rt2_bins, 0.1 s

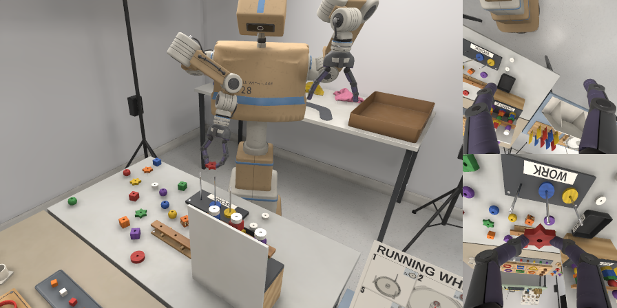R 400 -150 1011, 41 -16 -90, 36 93 0, 29, tips 0 -24 145, 0 22 146. L 376 252 1284, 3 0 -100, -1 100 0, 126, tips 0 75 146, 0 -74 147. Base. Camera 1410 29 1630, -87 -9 -49, -11 99 1

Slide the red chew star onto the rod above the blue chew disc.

0 131 131 122 128 127 119 225 128 128 128 128 128 128 128 129 128 128 128 128 0 128 128 128 128 128 128 128 128 128
